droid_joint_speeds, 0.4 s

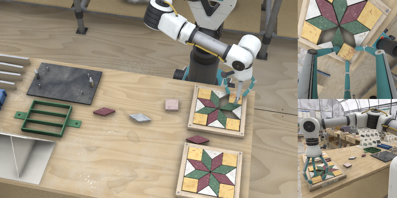R joints 118 -6 -101 79 -68 81 73, 448 225 43, 0 0 -100, -99 -14 0, 60, tips 0 -36 199, 32 19 200, -32 18 199. Torso joints 231. Base. Camera 1601 257 1446, -57 -21 -79, -34 94 -1

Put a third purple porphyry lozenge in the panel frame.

[0.05, 0.28, 0.03, 0.14, -0.01, 0.09, -0.21, 0.71, 0.000, 0.008, -0.001, -0.007, -0.005, 0.000, 0.010, -0.005, -0.002, 0.000, 0.000, 0.000, 0.000]
